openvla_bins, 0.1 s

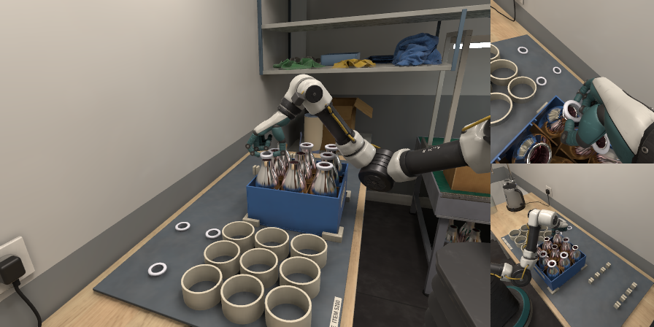R 63 -14 859, 3 98 22, -99 0 15, 20, tips 16 22 106, 17 72 107, 6 43 72, -10 41 64, -21 40 58. Base. Camera 1409, -5 -93 -36

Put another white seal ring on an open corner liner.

128 129 129 128 128 128 52 128 128 128 128 128 128 128 128 128 128 128 128 128 128 128 128 128 128
